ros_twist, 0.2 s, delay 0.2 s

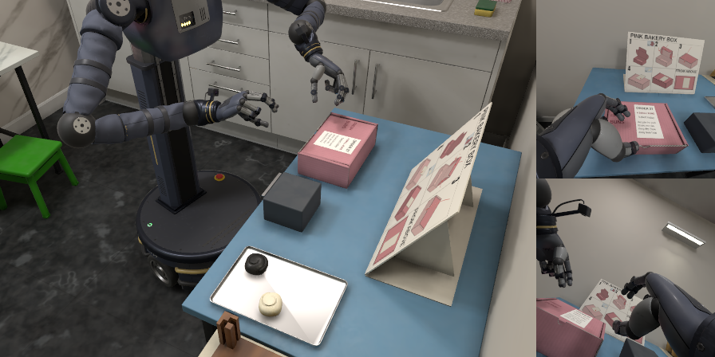R 461 -55 171, 79 45 -42, 42 12 90, 50, tips 15 14 125, 24 79 125, 6 80 126, -10 40 66, -22 39 60. L 517 135 154, 31 -59 -75, -88 -48 0, 48, tips 15 -15 125, 24 -78 126, 7 -78 125, -10 -41 64, -22 -39 59. Base. Camera 1228 -882 890, -53 56 -64, 75 67 -3

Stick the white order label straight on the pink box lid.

right_twist: {linear: {x: 0.000, y: 0.000, z: 0.000}, angular: {x: 0.00, y: 0.00, z: 0.00}}
right_gripper: {position: 0.050}
right_thumb: {thumb_x: 0.000, thumb_y: 0.000, thumb_z: 0.000}
right_index: {index_x: 0.000, index_y: 0.000, index_z: 0.000}
right_middle: {middle_x: 0.000, middle_y: 0.000, middle_z: 0.000}
right_ring: {ring_x: 0.000, ring_y: 0.000, ring_z: 0.000}
right_little: {little_x: 0.000, little_y: 0.000, little_z: 0.000}
left_twist: {linear: {x: -0.062, y: 0.107, z: 0.042}, angular: {x: 0.00, y: 0.00, z: 0.00}}
left_gripper: {position: 0.050}
left_thumb: {thumb_x: 0.000, thumb_y: 0.000, thumb_z: 0.000}
left_index: {index_x: 0.000, index_y: 0.000, index_z: 0.000}
left_middle: {middle_x: 0.000, middle_y: 0.000, middle_z: 0.000}
left_ring: {ring_x: 0.000, ring_y: 0.005, ring_z: 0.002}
left_little: {little_x: 0.000, little_y: 0.000, little_z: 0.000}
cmd_vel: {linear: {x: 0.000, y: 0.000}, angular: {z: 0.00}}
